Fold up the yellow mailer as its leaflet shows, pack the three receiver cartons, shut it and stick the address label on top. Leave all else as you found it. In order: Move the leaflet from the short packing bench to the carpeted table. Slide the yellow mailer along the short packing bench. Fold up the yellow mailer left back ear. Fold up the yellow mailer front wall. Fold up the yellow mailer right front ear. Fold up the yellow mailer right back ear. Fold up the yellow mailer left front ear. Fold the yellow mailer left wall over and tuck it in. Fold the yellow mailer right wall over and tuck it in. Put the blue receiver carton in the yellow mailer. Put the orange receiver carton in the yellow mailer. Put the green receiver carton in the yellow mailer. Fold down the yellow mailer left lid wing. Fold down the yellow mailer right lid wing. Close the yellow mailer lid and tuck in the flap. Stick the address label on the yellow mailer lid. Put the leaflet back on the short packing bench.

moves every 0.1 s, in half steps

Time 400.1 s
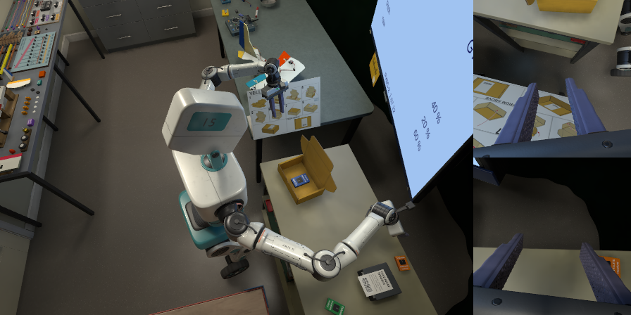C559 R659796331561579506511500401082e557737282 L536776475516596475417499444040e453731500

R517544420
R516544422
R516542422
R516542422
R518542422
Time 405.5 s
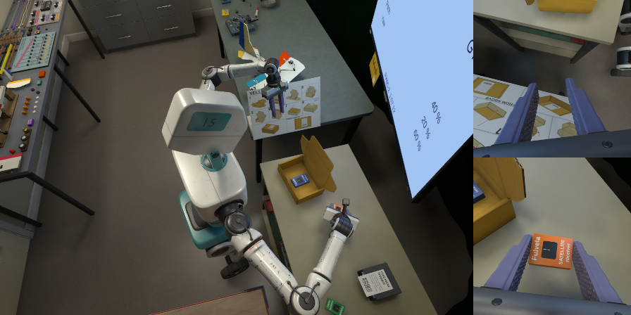C559 R597802356524579556592499461058e538739257 L536776474515596475417499444040e453731500

R420488580500464502500
R420488580502462502500
R422490580502462500500
R422490578500464500500e538502544
R420490578500464500500e541496554
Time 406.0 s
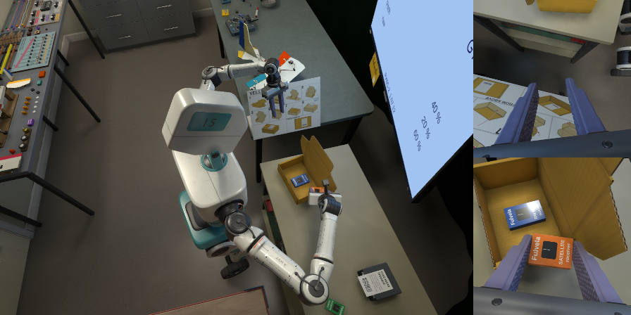C559 R575799378503579561600500495058e547740267 L536776474516596475417499444040e453731500

R424490579500462500500
R430494582500464502500
R444500590500468502500
R457506598502472500500
R464510601502474500500
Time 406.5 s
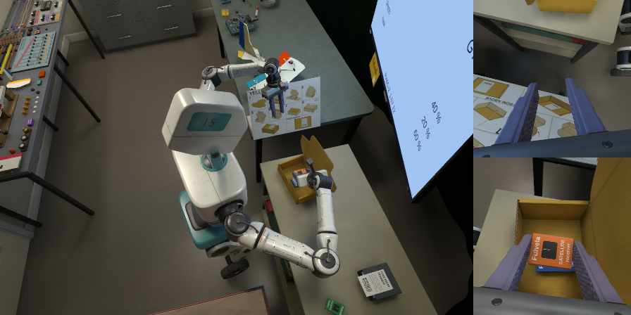C559 R558798403483579559596500527058e560742288 L536776474516596475417499444040e453731500

R471510594500476500500
R483506558500486500500
R495502519
hold
hold
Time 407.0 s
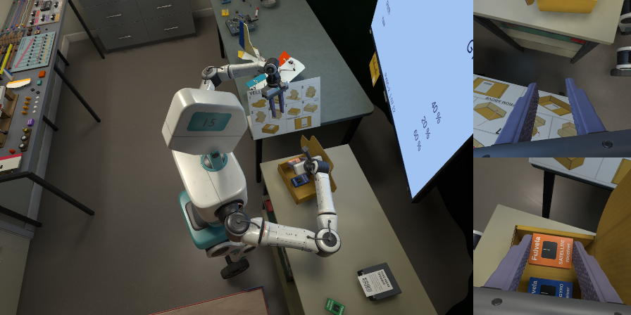C559 R554800416477579557593500538058e563744303 L536776474516596475417499444040e453731500

hold
hold
R502526498
R501554496e497516496
R499566496
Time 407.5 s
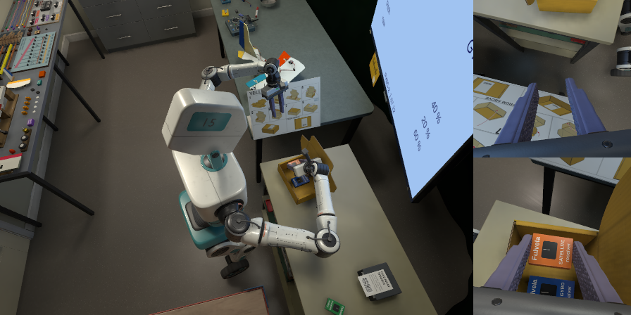C559 R554806415476579557593500538058e563746302 L536776474516596475417499444040e453731500

R502564498
R500566500
R500562500
R500546500
R500526500
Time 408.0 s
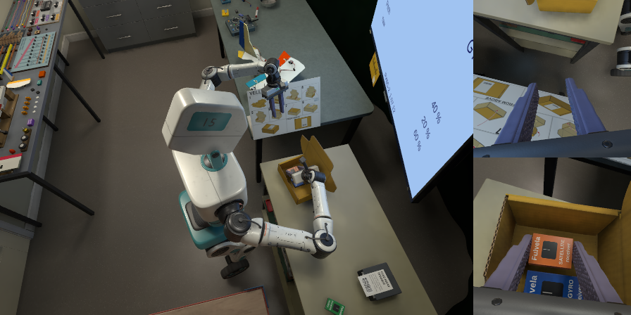C559 R554822415476579557593500538058e562754304 L536776474516596475417499444040e453731500

R500516500
R500512500500500498511
R500508500
R500502500
hold
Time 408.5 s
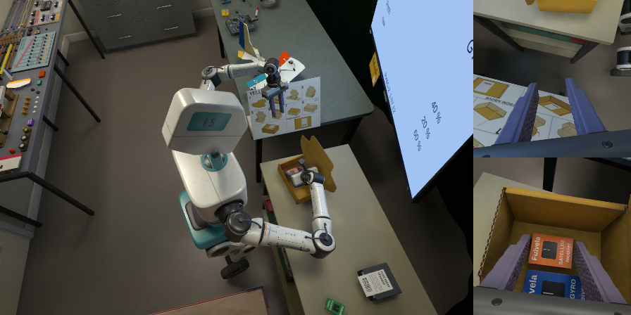C559 R554825415477579557593500538069e561755304 L536776474516596475417499444040e453731500

hold
hold
R500452500
R500408498
R503404491498500500500
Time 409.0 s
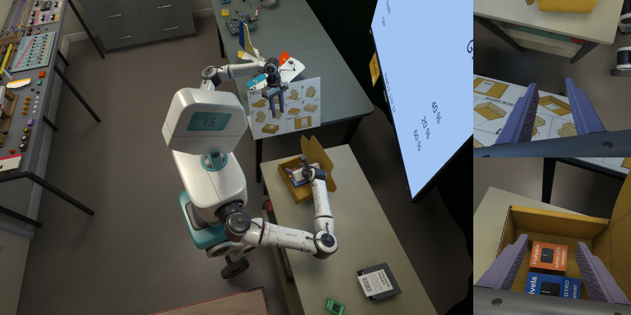C559 R554812415477579557593499538069e562750303 L536776474516596475417499444040e453731500

R503424479494502501504
R505446459488506502500
R508466436480510501508
R512480413474514500500e494458463
R515488396468516501509e491458455
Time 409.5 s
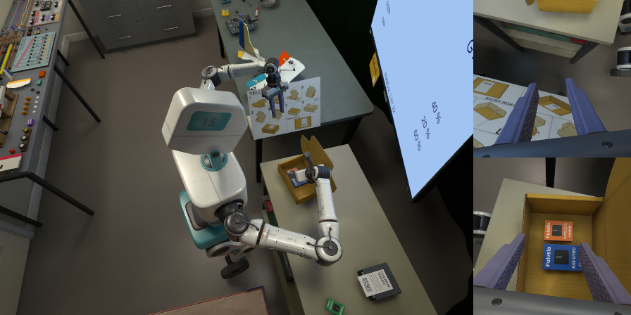C559 R557801398482588545596506528081e562739295 L536776474516596475417499444040e453731500

R516492388466516502500e488464451
R515494384466518502500e484470454 Le500502500
R517498384466518502500e482478454
R519506383468516503504e481486459
R521510383470514503500e479490459
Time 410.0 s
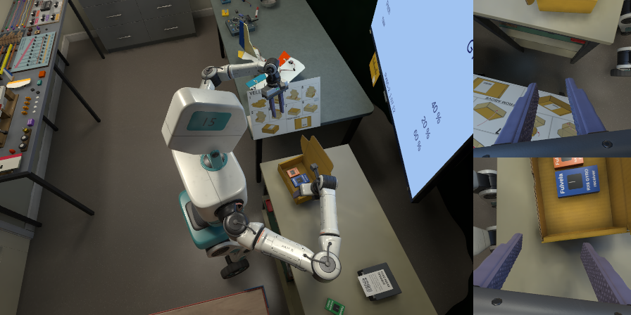C559 R561800367485597520599513510085e557732281 L536776474516596475417499444040e453731500

R523510383470514501500e476492455
R524510385470514501500e477494461
R522510385470514501504
R523508383470514501500
R521508383470516501500
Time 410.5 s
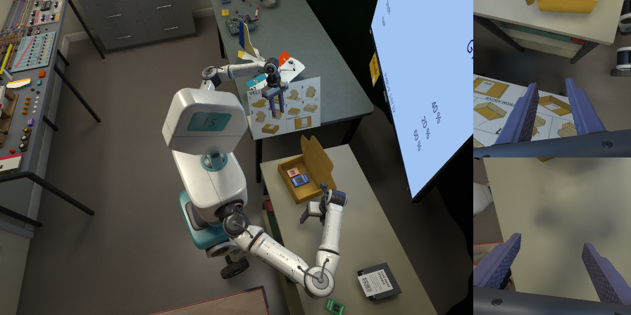C559 R567802335485599495599515492089e550731270 L536776474516596475417499444040e454732500

R522508385470516501500
R522508385470514501503
R524510385470514501500
R524512385472514501500e480500479
R524516387474512500500
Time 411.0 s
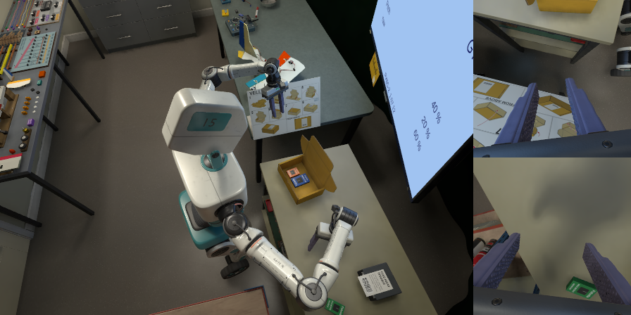C559 R573805303481594472596511475092e543733262 L536776474516596475417499444040e454732500

R525518391474512500500
R525522391474512500500
R527520390476512500500
R525520391476512500500
R525520391476512500500
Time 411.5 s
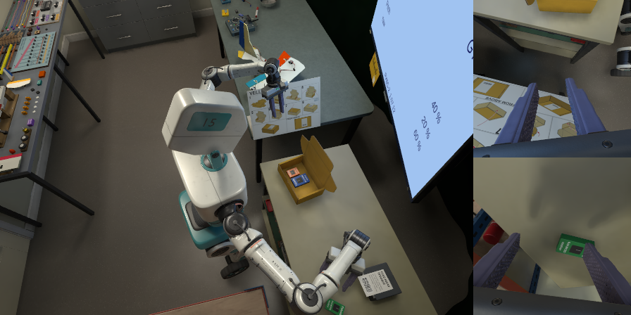C559 R579810273476585454592505461092e539735258 L536776474516596475417499444040e454731500

R527520392476512500500
R524520399478510500500
R516512439486504498500
R507504481
hold
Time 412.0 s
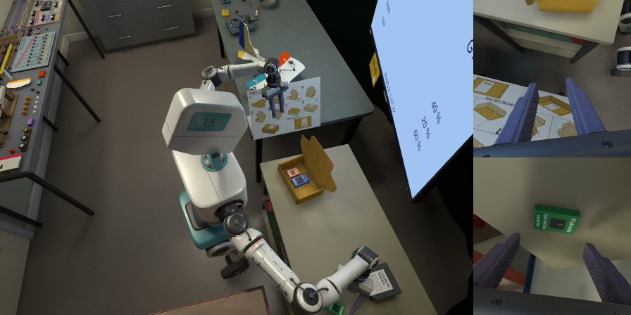C559 R583813256472579445589500455092e540737258 L536776474516596475417499444040e454731500

R500500502
R500502500500500500497
R499514496
R498528490e504498501
R496536488500502500494
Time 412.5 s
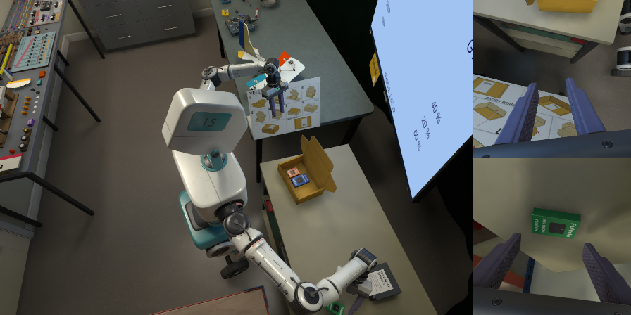C559 R582818254472579445589500455086e540737258 L536776474516596475417499444040e454731500

R499538492502502500495
R499538496
R500534500
R500522500
hold
